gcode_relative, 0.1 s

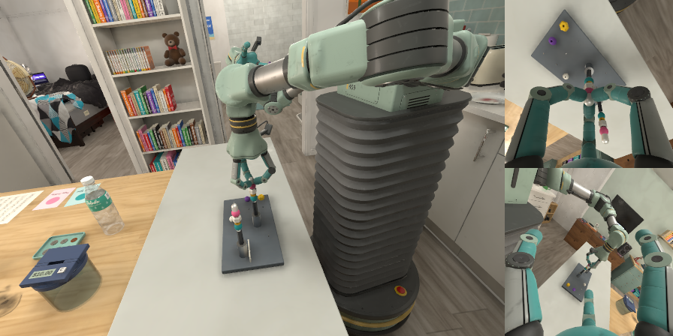R 397 -148 377, -10 99 -7, 98 11 13, 142, tips 0 -82 147, 71 41 147, -71 41 147. L 526 177 156, 0 0 -100, -93 38 0, 9, tips 0 13 132, 10 -6 132, -11 -6 132. Base. Camera 611 660 492, -16 -85 -51, -96 25 -11

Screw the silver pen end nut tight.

T2 G91 G1 X-0.7 Y-0.5 Z0.8 A0.0 B0.1 C-0.6 S0.0
T2 M100 (thumb) 0.0 2.0 1.0
T2 M100 (index) 2.0 -2.0 2.0
T2 M100 (middle) -3.0 -1.0 2.0
